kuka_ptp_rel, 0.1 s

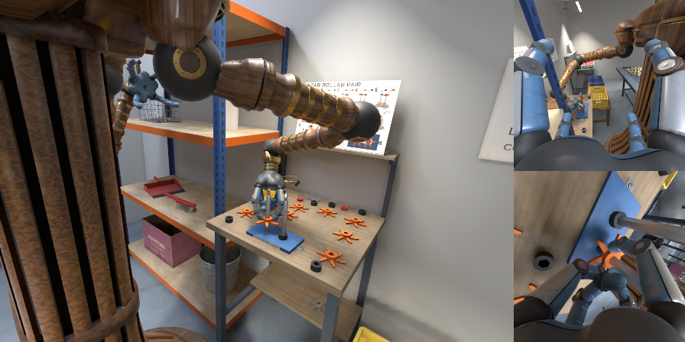R joints 33 79 -113 106 92 -92 -95, 484 -149 66, -39 -25 -88, -91 24 34, 0, tips 0 23 146, 39 -4 181, 0 34 180, 27 1 109. L joints 89 30 -38 134 151 -97 106, 300 304 550, -6 -100 4, -74 7 67, 195, tips 0 110 179, 110 0 179, 0 -110 179, -110 0 179. Torso joints 400. Base. Camera -200 -653 495, 74 61 -28, 65 -76 4

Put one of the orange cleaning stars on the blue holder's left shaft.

R: PTP_REL {A1 -0.20, A2 -0.87, A3 -0.58, A4 -0.88, A5 -0.85, A6 0.42, A7 -0.35}
